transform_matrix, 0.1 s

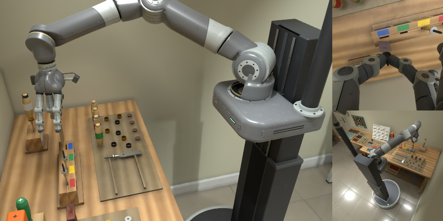R 711 -232 1085, 0 6 -100, 30 95 6, 1, tips 0 -14 175, 30 97 176, 0 10 178, -30 95 176. Base. Camera 631 819 1721, -26 -80 -54, -95 31 1
matrix: -0.955 0.296 -0.004 0.711 0.295 0.953 0.062 -0.232 0.022 0.058 -0.998 1.085; gripper: 0.001; thumb: 0.000 -0.014 0.175; index: 0.030 0.097 0.176; middle: 0.000 0.010 0.178; ring: -0.030 0.095 0.176
base: 0.000 0.000 0.000

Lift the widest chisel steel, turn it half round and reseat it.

matrix: -0.990 0.143 -0.014 0.711 0.142 0.988 0.061 -0.231 0.023 0.059 -0.998 1.085; gripper: 0.000; thumb: 0.000 -0.005 0.172; middle: 0.000 -0.004 0.172
